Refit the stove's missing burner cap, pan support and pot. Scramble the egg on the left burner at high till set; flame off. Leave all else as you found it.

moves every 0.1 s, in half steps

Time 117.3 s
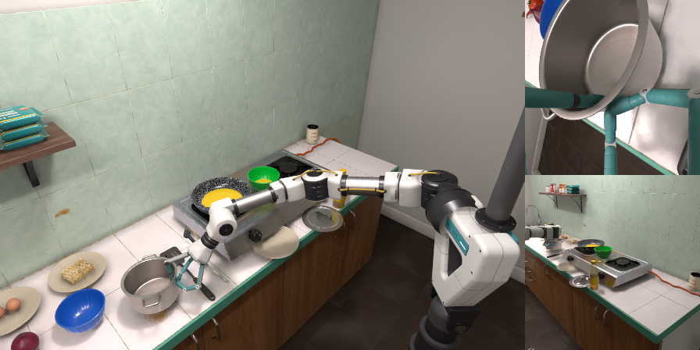C532 R417739448436572473567569528003t500488668i501503663m492501664e544674505

R530466532500506502500e515476545
R539456545500510502500e524466560
R546448557500510502500t500516487i501490500m508496498e530464568
R554438568500514500500
R561432574500514500500
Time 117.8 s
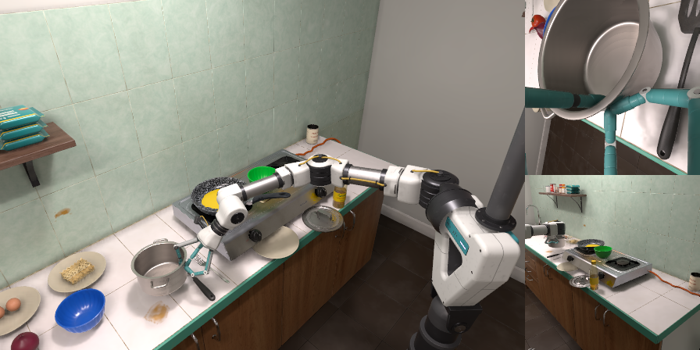C532 R424730459434572477568570523003t500488668i501503663m492501664e550666519

R565430578500516500500t500517486i502489500
R565428580500516500500
R563428580500516500500m507497499
R563428580500516500500
R565430580502516500500
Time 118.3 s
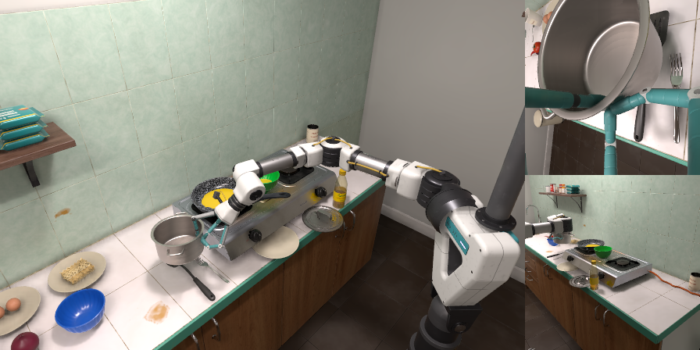C532 R437716478432571485570570514003t500488667i502503663m492501664e562657536

R565430582502516500500
R565436582502516500500
R567442585500518500500e571478553
R568450587500518500500e573482549
R570456589500518500500
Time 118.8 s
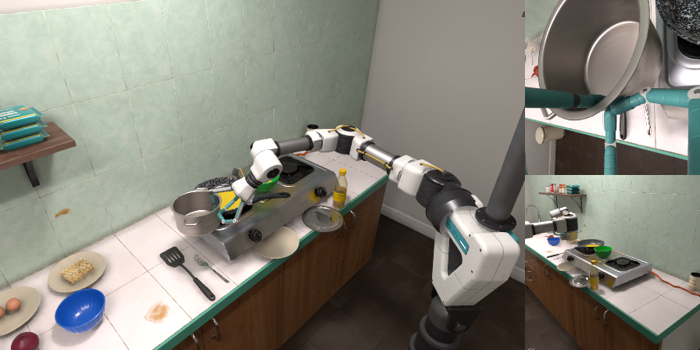C532 R451703498430571494571570505003t500488667i502503663m492501664e578652548

R570462591500518500500
R570468593502520500500
R572470595502520500500
R572470593502520500500
R574472595500518500500
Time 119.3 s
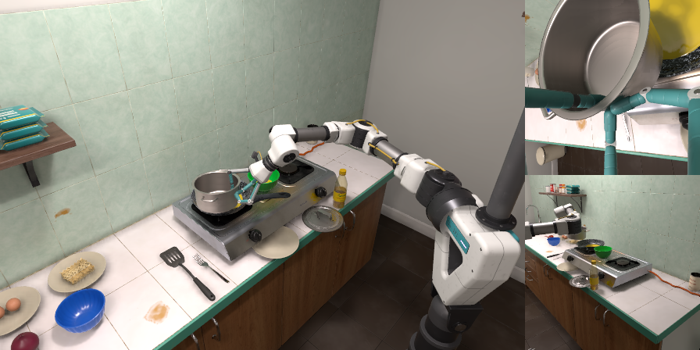C532 R466696519430572504571570495003t500488667i502503663m492501664e595651557

R574472595500518500500
R574476595500520500500
R572476593502520500500m506497500
R572482593502520500500
R572484595502520500500
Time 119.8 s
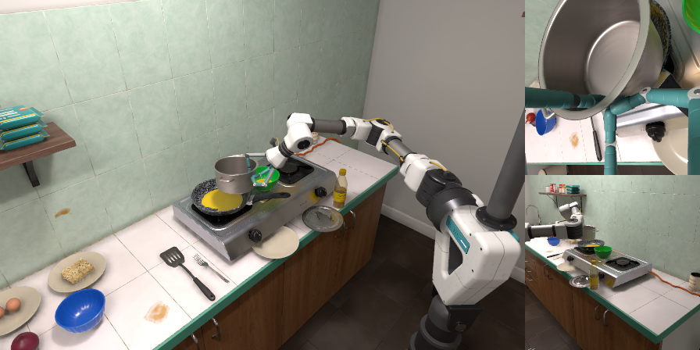C532 R481692541432572514570570484003t500488667i502503663m492501664e613653563

R574490597500520500500
R574494595500520500500
R574500595502520500500
R572502595502520500500e572518505
R572506597502520500500e568520502
